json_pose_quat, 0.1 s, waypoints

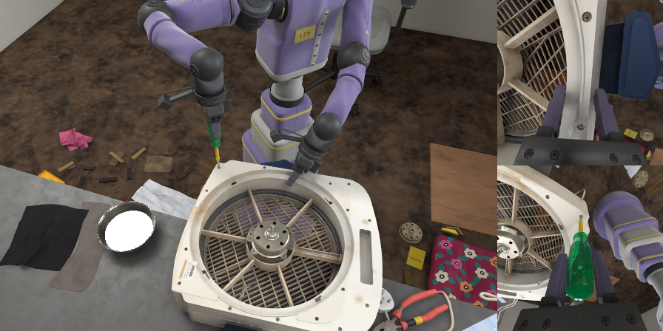R 255 -371 1000, 0 0 -100, -99 14 1, 27. L 357 -202 827, -3 -44 -90, -70 65 -30, 33. Camera 843 -578 1636, -55 28 -78, 45 89 0
{"right": {"position": [0.255, -0.371, 1.000], "rotation": [0.002, 0.654, -0.756, -0.002], "gripper": 0.027}, "left": {"position": [0.357, -0.202, 0.827], "rotation": [0.098, 0.365, -0.903, 0.204], "gripper": 0.033}}

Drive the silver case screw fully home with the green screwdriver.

{"right": {"position": [0.254, -0.372, 0.996], "rotation": [0.000, 0.475, -0.880, 0.002], "gripper": 0.000}, "left": {"position": [0.359, -0.203, 0.828], "rotation": [0.094, 0.363, -0.903, 0.212], "gripper": 0.001}}
